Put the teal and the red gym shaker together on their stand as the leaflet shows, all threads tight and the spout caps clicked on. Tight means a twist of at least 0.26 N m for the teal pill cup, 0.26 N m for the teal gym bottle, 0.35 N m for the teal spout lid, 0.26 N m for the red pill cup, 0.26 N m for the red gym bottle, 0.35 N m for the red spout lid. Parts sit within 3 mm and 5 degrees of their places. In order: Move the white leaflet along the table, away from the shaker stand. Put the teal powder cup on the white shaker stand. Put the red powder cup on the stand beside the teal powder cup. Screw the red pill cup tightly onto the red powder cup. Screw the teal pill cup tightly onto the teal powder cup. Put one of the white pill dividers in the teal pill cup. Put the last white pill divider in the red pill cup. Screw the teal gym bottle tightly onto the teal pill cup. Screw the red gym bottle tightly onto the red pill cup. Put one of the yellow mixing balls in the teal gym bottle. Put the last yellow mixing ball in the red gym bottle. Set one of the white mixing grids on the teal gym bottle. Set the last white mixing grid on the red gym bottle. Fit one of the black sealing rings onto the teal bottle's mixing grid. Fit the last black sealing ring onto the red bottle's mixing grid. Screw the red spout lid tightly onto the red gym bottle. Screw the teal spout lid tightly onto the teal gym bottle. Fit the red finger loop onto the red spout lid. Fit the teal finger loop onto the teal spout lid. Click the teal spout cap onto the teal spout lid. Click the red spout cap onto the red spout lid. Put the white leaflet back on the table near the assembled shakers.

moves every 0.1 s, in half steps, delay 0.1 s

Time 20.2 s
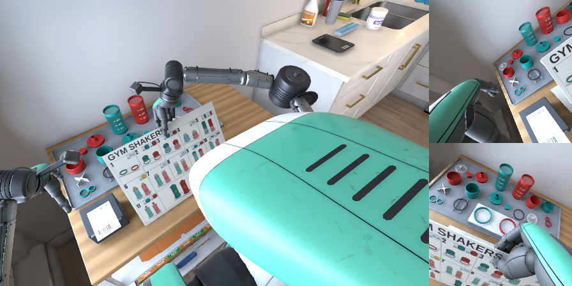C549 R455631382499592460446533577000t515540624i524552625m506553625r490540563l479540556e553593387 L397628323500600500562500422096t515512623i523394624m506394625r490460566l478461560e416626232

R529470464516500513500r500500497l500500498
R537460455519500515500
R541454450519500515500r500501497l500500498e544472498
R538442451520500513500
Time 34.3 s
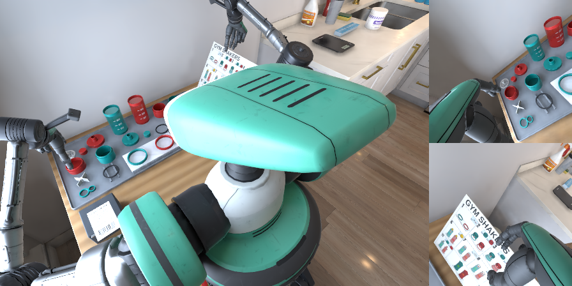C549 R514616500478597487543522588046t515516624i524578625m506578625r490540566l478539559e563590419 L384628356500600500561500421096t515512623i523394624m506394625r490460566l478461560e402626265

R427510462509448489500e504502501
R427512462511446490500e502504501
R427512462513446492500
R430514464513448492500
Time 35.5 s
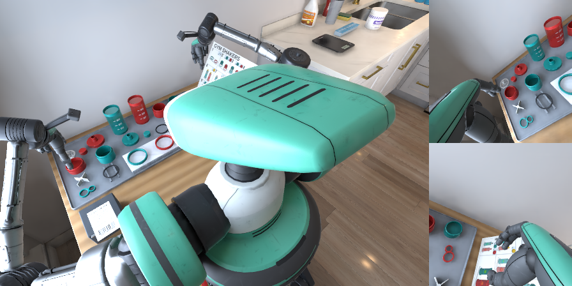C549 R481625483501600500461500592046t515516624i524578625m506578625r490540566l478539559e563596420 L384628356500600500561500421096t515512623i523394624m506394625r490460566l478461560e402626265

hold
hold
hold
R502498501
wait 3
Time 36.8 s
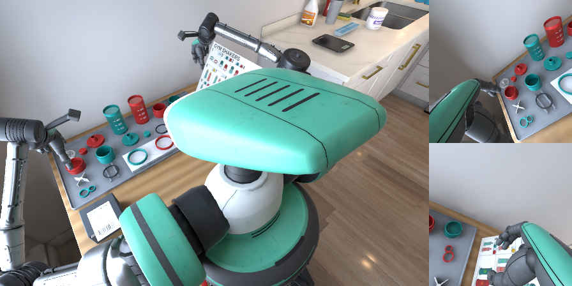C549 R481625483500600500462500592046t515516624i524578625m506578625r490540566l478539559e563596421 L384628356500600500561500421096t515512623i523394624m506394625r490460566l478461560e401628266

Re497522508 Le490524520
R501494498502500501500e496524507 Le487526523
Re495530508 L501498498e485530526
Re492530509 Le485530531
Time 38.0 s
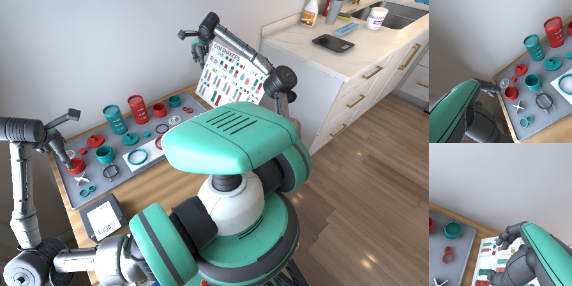C549 R481624483500600500462500592046t515516624i524578625m506578625r490540566l478539559e558615426 L384628356500600500561500421096t515512623i523394624m506394625r490460566l478461560e392644283

Re482530510 L500502500501500498500e487506506
Re483528508 Le489506509
Re484522506 Le491506506
R500500500 L501498498
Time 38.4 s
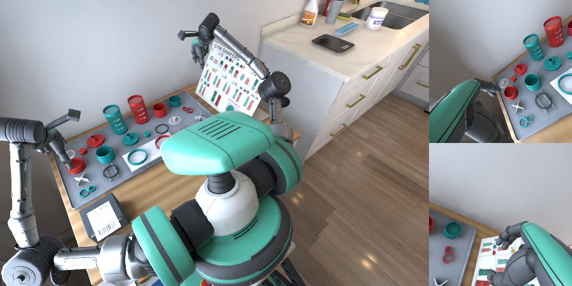C549 R481624483500600500462500592046t515516624i524578625m506578625r490540566l478539559e555621428 L384628356500600500561500421096t515512623i523394624m506394625r490460566l478461560e389646284

Re493510503 L501500498e498502499
hold
hold
hold
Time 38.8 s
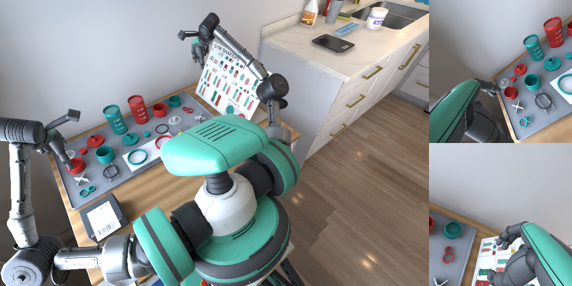C549 R481624483500600500461499592046t515516624i524578625m506578625r490540566l478539559e553624428 L384628356500600500561500421096t515512623i523394624m506394625r490460566l478461560e388646284

hold
hold
R491510499t500499500i500501500m500501500 L499510509500496500500t500499500i500503501m500501500e501498496
R478522497t500493500i500507500m500507500 L497520519500488500500e501494491
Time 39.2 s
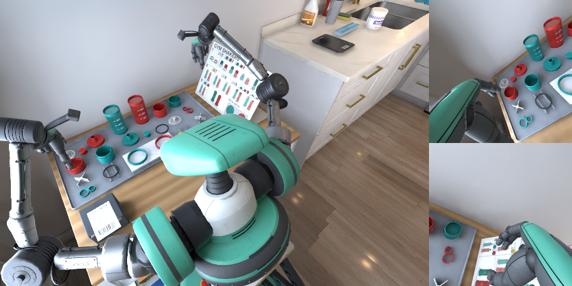C549 R481624483500600500462499592046t515516624i524578625m506578625r490540566l478539559e553623428 L384628356500600500561500421096t515512623i523394624m506394625r490460566l478461560e388646284

R458540494t500487500i500512500m500512500 L495532530500474500500t500491502i500507502m500505500r500500499l500500499e502488494
R441556492t500483500i500516500m500516500 L495538537500460500500t500496501i501502500m500502500r500501500l501500500e501486503
R427568490t500484500i500517500m500517500 L494544542500450500500t500493502i500502501m500502501r500500499e501476513
R421574489498500499500t500488500 L494546546500444500500t500502500i500498500m500501500r500500501e501472524
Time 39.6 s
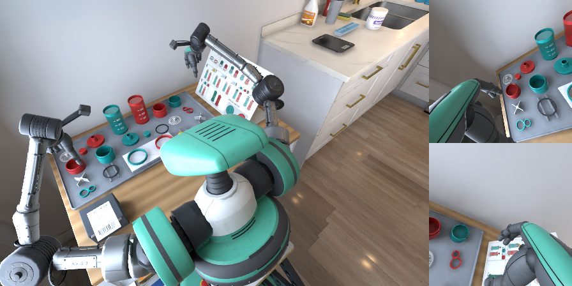C549 R471634482500600500461500592076t515502625i524592625m506592626r490540566l478539559e550626430 L383635363500600499578500437093t515506624i524400626m506397625r490460566l479461559e389643284

R417576488 L494546546500440500500t500502500e501470534
R417576488 L494548546500440500500e502470540
R417576488 L494546546502440501500e506466549
R418576489 L492548548500442500500e508462553
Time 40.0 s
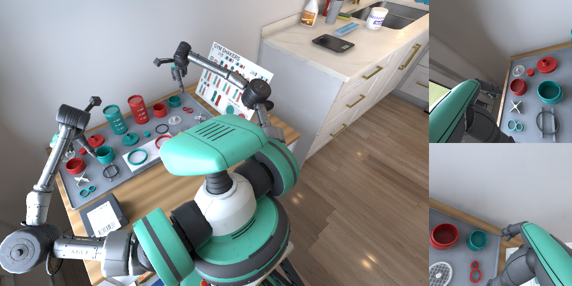C549 R452651479501600499461501592094t515492624i524601625m506601626r490540566l478539559e539631430 L382646373500600499597500477094t515508624i523399626m506398625r490460567l479461560e389637291

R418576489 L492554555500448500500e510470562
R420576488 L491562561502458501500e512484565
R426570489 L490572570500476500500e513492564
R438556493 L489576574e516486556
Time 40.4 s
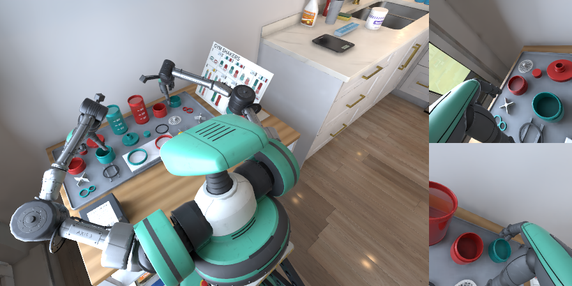C549 R435667477501600499462501592094t515492624i524601625m506601626r490540566l478539559e525636428 L379658385500600500599500513094t515508624i523399626m506398625r490460567l479461560e391631304

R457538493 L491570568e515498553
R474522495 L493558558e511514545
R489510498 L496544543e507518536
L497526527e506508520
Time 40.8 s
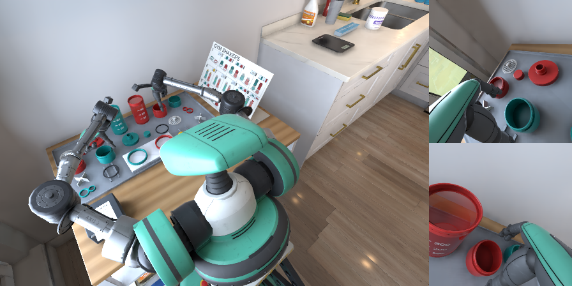C549 R426675476501600499461501592094t515492624i524601625m506601626r490540566l478539559e515640425 L377673399500600499599500514094t515508624i523399626m506398625r490460567l479461560e395631316

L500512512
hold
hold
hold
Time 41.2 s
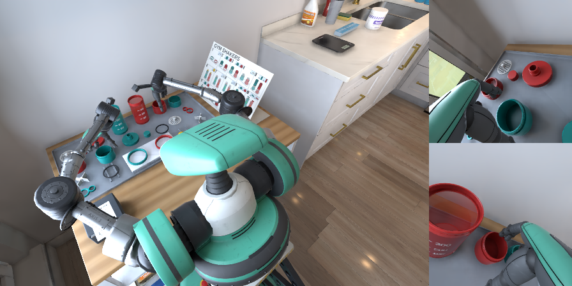C549 R426675476500600499462501592094t515492624i524601625m506601626r490540566l478539559e515640425 L377675402500600499599500514094t515508624i523399626m506398625r490460567l479461560e396632319

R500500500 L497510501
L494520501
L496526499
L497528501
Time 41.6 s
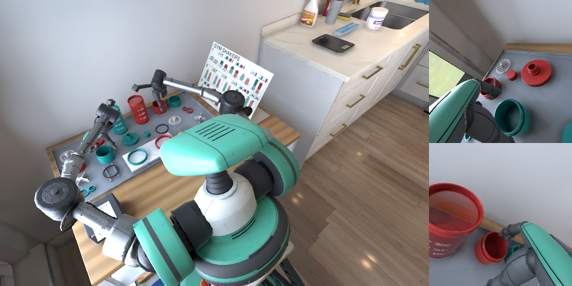C549 R426675476500600499462501592094t515492624i524601625m506601626r490540566l478539559e515640425 L376678402500600500599500514094t515508624i523399626m506398625r490460567l479461560e395633319

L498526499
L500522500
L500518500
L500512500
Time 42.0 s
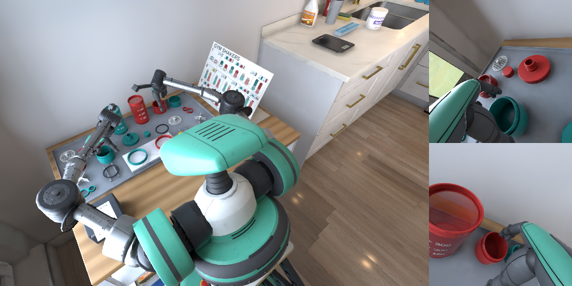C549 R426675476500600499462501592094t515492624i524601625m506601626r490540566l478539559e515640425 L376683402500600499599500513094t515508624i523399626m506398625r490460567l479461560e395635319

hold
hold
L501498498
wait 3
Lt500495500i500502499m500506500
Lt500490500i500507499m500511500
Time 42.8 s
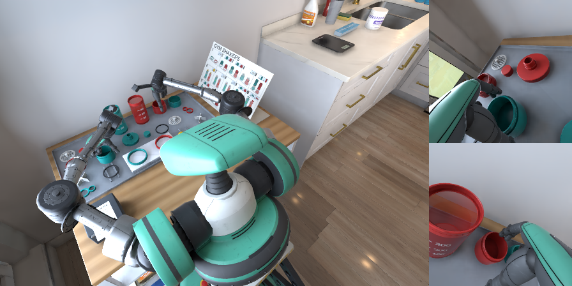C549 R426675476500600499462501592094t515492624i524601625m506601626r490540566l478539559e515640425 L376684402500600500599500513094t515507624i523400626m506399625r490460567l479461560e394636319

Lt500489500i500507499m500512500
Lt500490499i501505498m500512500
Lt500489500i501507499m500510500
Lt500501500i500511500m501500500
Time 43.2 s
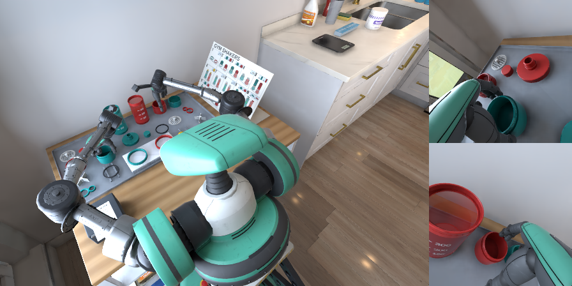C549 R426675476500600499462501592094t515492624i524601625m506601626r490540566l478539559e515640425 L376684402500600500599500513070t515495624i524408625m506412625r490460567l479461560e394636319

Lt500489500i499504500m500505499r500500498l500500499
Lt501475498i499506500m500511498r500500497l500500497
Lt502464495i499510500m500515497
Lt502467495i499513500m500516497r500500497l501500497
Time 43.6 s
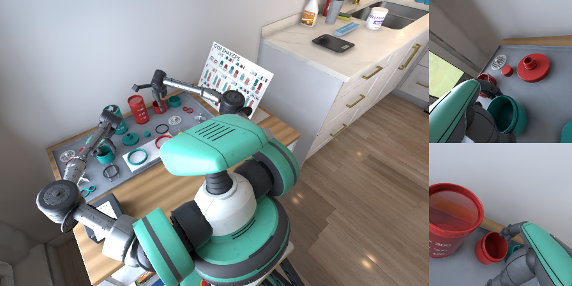C549 R426675476500600499462501592094t515492624i524601625m506601626r490540566l478539559e515640425 L376684402500600500599500513067t515494624i523412625m506413625r490460565l479461559e394636319

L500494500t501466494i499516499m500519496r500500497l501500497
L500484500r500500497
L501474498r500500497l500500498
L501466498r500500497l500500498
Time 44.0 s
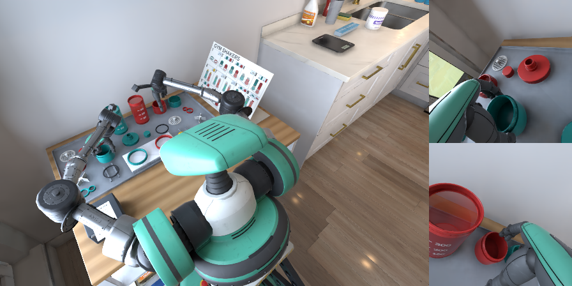C549 R426675476500600499462501592094t515492624i524601625m506601626r490540566l478539559e515640425 L376682402500600499599500513065t515492624i524412625m506412625r491460561l479461555e395636319

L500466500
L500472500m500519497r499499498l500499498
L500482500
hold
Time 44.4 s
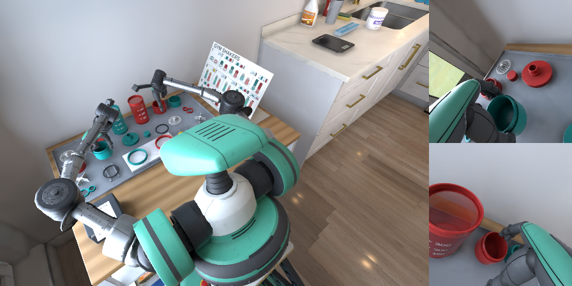C549 R426675476500600499462501592094t515492624i524601625m506601626r490540566l478539559e515640425 L376676402500600499599500514065t515492625i524412625m506412625r490460558l479460552e395633319

Lt502467494r500499499l500499499
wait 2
R497492505500492500500 L510494499502502501500r500499499l500499499e501492496
R494486513500484500500 L523488498502506501500e500490493
R486488524500474500500 L539480495500514500500e499488487
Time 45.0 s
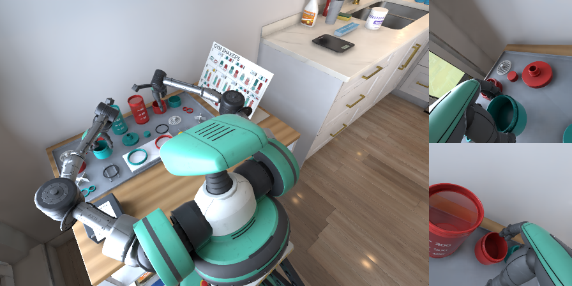C549 R426675476501600499461501592094t515492624i524601625m506601626r490540566l478539559e515640425 L376676402500600500599500513065t515492624i524412625m506413625r490459557l478459551e395632319

R481496533502468501500 L555476493500524500500e498484482
R484506528501472503500 L571478494501532498500
R491512518499482502500 L585484494501536498500
R494506508502490501500 L593486494500536500500
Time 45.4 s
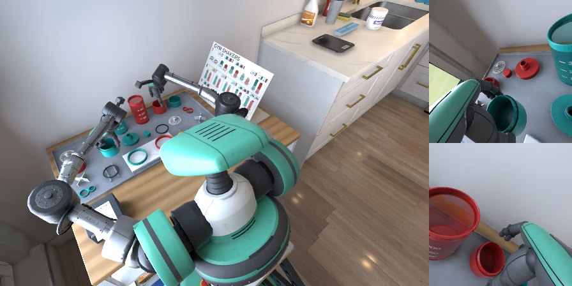C549 R423674482500600499442501581094t515492624i524601625m506601626r490540566l478539559e510641422 L388671401500600501600500496065t515492624i524412625m506413625r490458556l478458551e395630315

L591494493500536500500
L579502492498532499500
L564506494498526499500
L543506497500518500500
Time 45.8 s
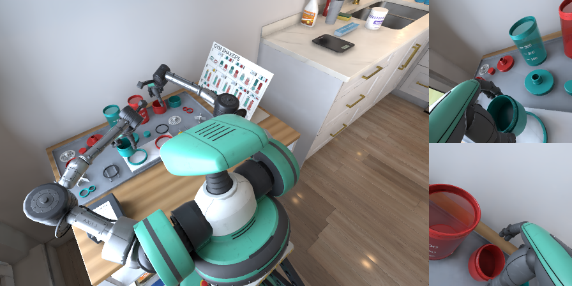C549 R422675483500600500438500579094t515492624i524601625m506601626r490540566l478539559e509641422 L407670399499600500596501471065t515492624i524412625m506413625r490458556l478458551e394629314

L526504498e502494501
L513502499499502497500
hold
hold
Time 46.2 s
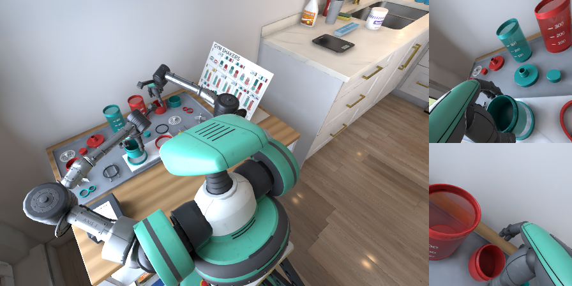C549 R422675483500600500438500579094t515492624i524601625m506601626r490540566l478539559e509641422 L414671399500600500593500463065t515492624i524412625m506413625r490458556l478458551e395629314

hold
hold
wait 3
R498508499498500499500 L498508499
R499516497 L496520499
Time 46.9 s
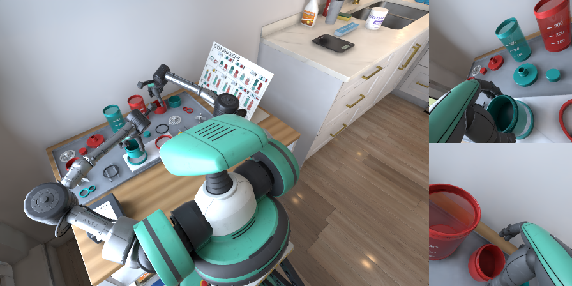C549 R422675483500600500438500579094t515492624i524601625m506601626r490540566l478539559e509641422 L414671399501600500593500463065t515492624i524412625m506413625r490458556l478458551e395629314

R499524497 L496530499
R502528501 L496530499
R502526501 L497528501
R501522498 L500526500
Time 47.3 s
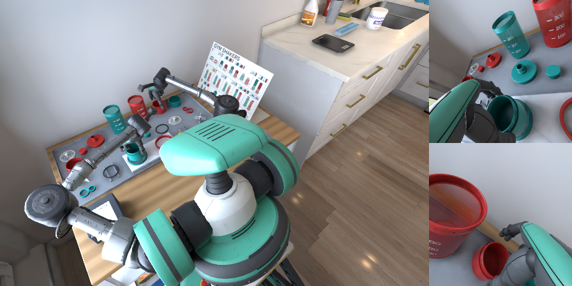C549 R422680483501600499438501579094t515492624i524601625m506601626r490540566l478539559e510644422 L413677399501600500593500463065t515492624i524412625m506413625r490458556l478458551e394631314

R501518498 L501520498502500501500
R500510500 L501512498
R500504500 L500504500
L500500500
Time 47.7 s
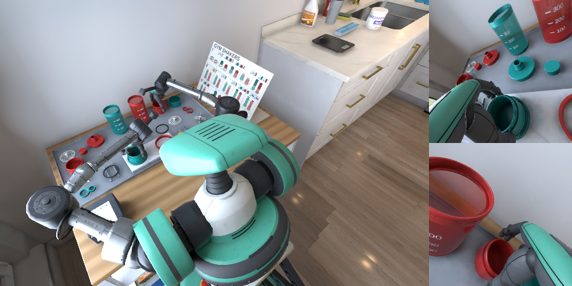C549 R422684483501600499439501579094t515492624i524601625m506601626r490540566l478539559e510646423 L412682399500600501593500463065t515492624i524412625m506413625r490458556l478458551e393633314

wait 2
Rt500505500i500494500m500495500 Lt501483499i499508500m500510499
Rt500510500i500488500m500489500 Lt501500500i500500501m500501500
Rt500511500i500488500m500489500 Lt500501500i500499500m500499500
Rt500510500i500488500m500488500 Lt500501500i500498500m500498500
